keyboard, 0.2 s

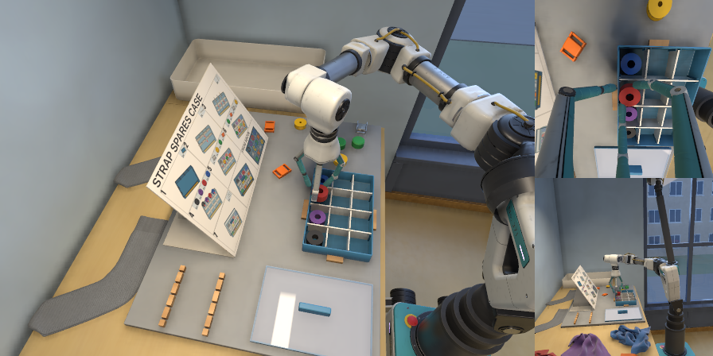R 105 745 543, 0 100 0, 76 0 -65, 39, tips 0 -23 198, 25 11 199, -25 11 199. Base. Camera 816, -3 79 61, 100 3 0

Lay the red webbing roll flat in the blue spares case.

> f1 z8 thumb 0 -7 2 index 8 6 2 middle -9 6 2
